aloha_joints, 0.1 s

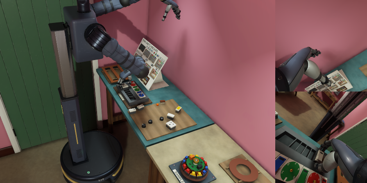R joints 47 9 -87 78 85 -92 -112, 307 4 865, -3 0 -100, -100 -2 3, 50, tips 15 14 124, 23 79 125, 6 79 125, -10 42 59, -21 41 54. L joints 103 1 -69 68 60 -98 61, 607 -65 1372, 0 0 -100, -100 0 0, 96, tips 15 12 123, 21 -106 124, 4 -106 125, -13 -107 122, -28 -104 102. Torso joints 860. Base. Camera -242 -1384 1853, 35 74 -57, 91 -41 3
[1.792, 0.013, -1.210, 1.192, 1.042, -1.714, 1.062, 1.00, 0.015, 0.012, 0.123, 0.021, -0.106, 0.124, 0.004, -0.106, 0.125, -0.013, -0.107, 0.122, -0.028, -0.104, 0.102, 0.816, 0.166, -1.519, 1.362, 1.482, -1.602, -1.963, 0.52, 0.015, 0.014, 0.124, 0.023, 0.079, 0.125, 0.006, 0.079, 0.125, -0.010, 0.042, 0.059, -0.021, 0.041, 0.054, 0.860, 0.000, 0.000, 0.000]

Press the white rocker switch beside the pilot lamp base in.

[1.793, 0.012, -1.210, 1.193, 1.042, -1.715, 1.063, 1.00, 0.015, 0.012, 0.123, 0.021, -0.106, 0.124, 0.004, -0.106, 0.125, -0.013, -0.107, 0.122, -0.028, -0.104, 0.102, 0.832, 0.200, -1.522, 1.477, 1.439, -1.586, -1.881, 0.53, 0.015, 0.013, 0.124, 0.023, 0.079, 0.125, 0.006, 0.079, 0.125, -0.010, 0.041, 0.063, -0.021, 0.039, 0.059, 0.860, 0.000, 0.000, 0.000]
